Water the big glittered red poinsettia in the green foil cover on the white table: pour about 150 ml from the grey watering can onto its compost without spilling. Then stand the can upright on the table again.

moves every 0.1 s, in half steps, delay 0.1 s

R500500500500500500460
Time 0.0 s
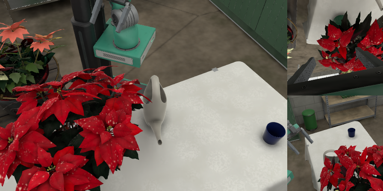C551 R461669476463565434587500451110e460651592

R508502492503492507460
R517504479509478516460
R531508462516460528460
R542512452521448535465
R549516447523440542500
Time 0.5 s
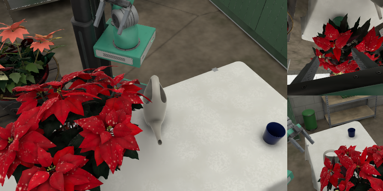C551 R465670471466565432593515468085e461650592

R551518448523436544500
R550520450521434544500
R549522454519434541500
R551526456519434543500
R550528460519434541500
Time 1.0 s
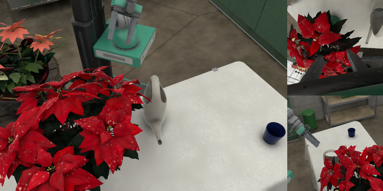C551 R477675459478568430584550523064e466649587

R549532464517434541500
R548534468517432541500
R547536472515432540500
R545536475515432540500
R542538479514432538500
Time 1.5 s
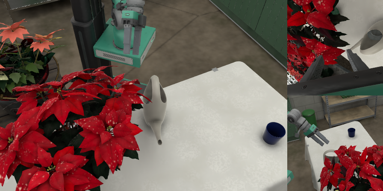C551 R488683450491574433537565567064e470648583

R543540483514432538500
R542540487512430536500
R539542490511430533500
R536540494509428531500
R536542496509428531500
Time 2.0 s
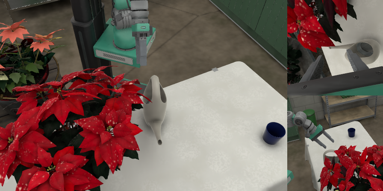C551 R498693447504580441473558577064e473647577

R533542501509426531500
R532544505507426530500
R529544509506424528500
R528542512504424526500
R524540514503426521500
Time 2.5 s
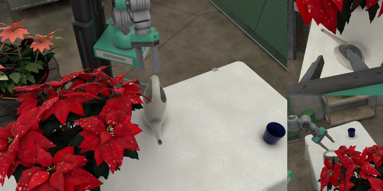C551 R506704448516587453420540545064e474647571

R521538517502426519500
R517534516503436515500
R513526515501450513500
R508516510500470508500
R505506505501486504500
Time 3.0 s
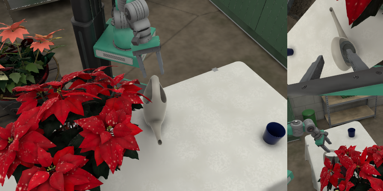C551 R511712451525590466403526496064e475647565

R502500500502496500500
R500500498
hold
R500504500
R503520495
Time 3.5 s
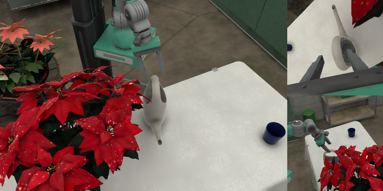C551 R511712451526591467403525494064e475647564

R507538489
R510552484
R508556481
R508550483
R505540487
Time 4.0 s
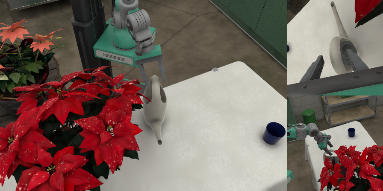C551 R512722448526591467403525495064e476648561

R504520493
hold
hold
R500500502498500500460
R500500500498500500460
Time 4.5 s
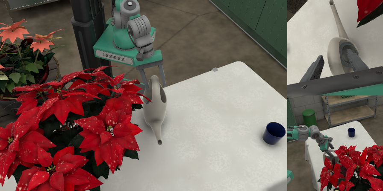C551 R513726447526591467403525495064e476649558

R500500500500500500460
hold
hold
R500498500500500500460
R500498500500500500460
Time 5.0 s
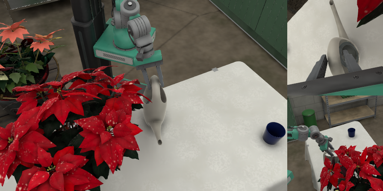C551 R513726447526591467403525495041e476649559

R500500500500500500464
hold
hold
hold
hold
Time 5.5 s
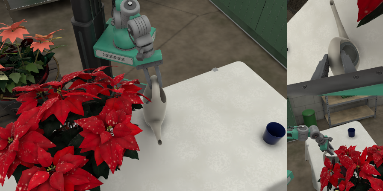C551 R513726447526591467403525495032e476649559

R509482496500504500500
R521466490500512500500
R548460476498526500500
R568470464498540500500
R583482459498548500500
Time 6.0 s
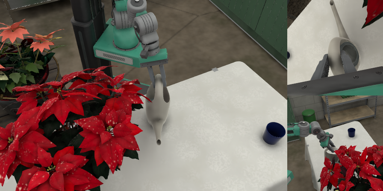C551 R520721443519591463404524510032e479649556

R587486458498552498500
R590488457497552497500
R590492457497552497500
R588494456498552498500
R585496460497550497500
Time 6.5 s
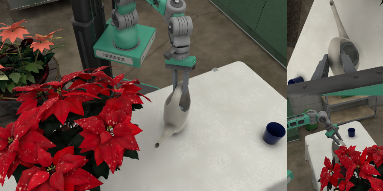C551 R539721434503591459415524547032e491654544

R571502467497540497500
R552508477497530497500
R529518488498518498500
R513526495
R502518498
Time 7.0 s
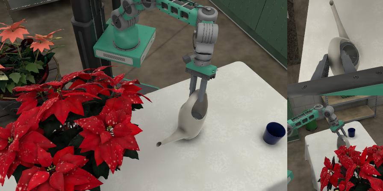C551 R553724427493591459431526568032e511668530

R493502503
R497500503
hold
hold
R500494500
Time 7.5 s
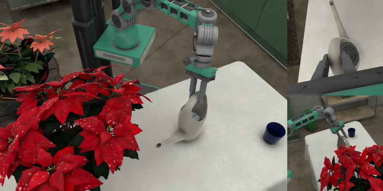C551 R553726427493591458431526568032e511668530

hold
hold
R500494502
hold
hold
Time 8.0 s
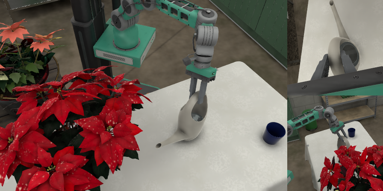C551 R553726427493591458431525568032e511668530

hold
hold
R500498500500500500524
hold
hold
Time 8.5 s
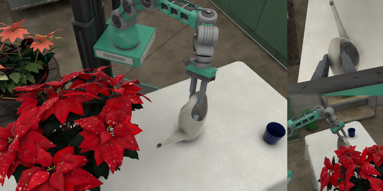C551 R553726427493591459431525568032e511668530

hold
hold
hold
hold
R498502502
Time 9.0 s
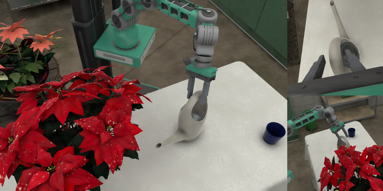C551 R553725427493591458431526568056e511668530

R499496504
R501474513
R503452523498500500500
R504450528489494493500
R502462527480488487491
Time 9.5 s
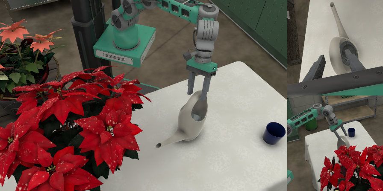C551 R553720430493590457431526567056e511667531

R500472529473482482500
R502480529470478479500
R502492527465474476500
R498498526460472470500
R497506524458470468500
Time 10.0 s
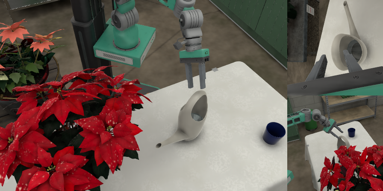C551 R553714436515576437428552545047e492653551

R497512522458470468500e433488571
R498516518458470470500e453496553
R496516518458470470500e470502534
R496518516458472470500
R495516513458472470500
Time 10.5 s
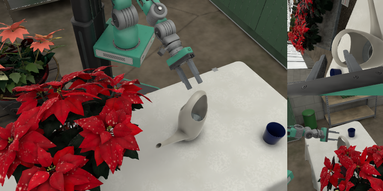C551 R553717441548543423438578505047e477651566

R498516510459472472500
R496518507461474475500
R497516505466478476500
R496512501472482479500
R496504499482490488500
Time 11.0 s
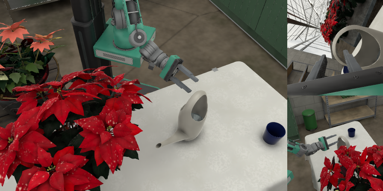C551 R552721444568507427458585469047e478656556

hold
R502498500
R502502500500498500500
R502502498
hold
